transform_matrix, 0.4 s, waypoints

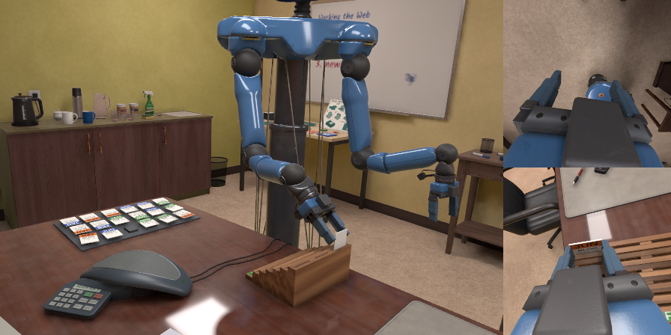R 664 10 135, 64 48 -60, 60 -80 0, 53. L 384 490 87, 8 7 -99, 38 -93 -4, 94. Base. Camera 1681 -334 598, -96 9 -25, 9 100 3
right matrix: 0.482 0.597 0.642 0.664 0.359 -0.803 0.477 0.010 0.799 0.001 -0.601 0.135; gripper: 0.053
left matrix: 0.923 0.377 0.075 0.384 0.372 -0.925 0.071 0.490 0.096 -0.037 -0.995 0.087; gripper: 0.094
base: 0.000 0.000 0.000

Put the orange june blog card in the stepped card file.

right matrix: 0.482 0.596 0.642 0.664 0.360 -0.803 0.475 0.010 0.799 0.002 -0.601 0.135; gripper: 0.068
left matrix: 0.923 0.377 0.075 0.384 0.372 -0.925 0.071 0.490 0.096 -0.037 -0.995 0.088
